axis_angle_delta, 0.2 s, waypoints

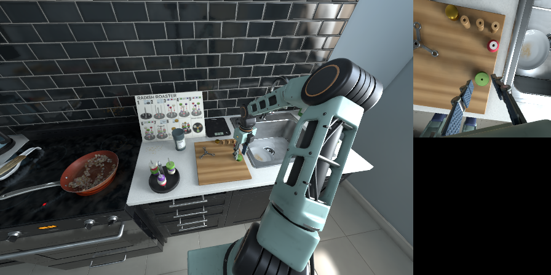R 514 -141 57, 0 0 -100, 41 -91 0, 52. Base. Camera 3 123 670, 74 -11 -67, -14 -99 0

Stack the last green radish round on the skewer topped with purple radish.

position: 0.0 0.1 -1.6
base: 0.0 0.0 0.0
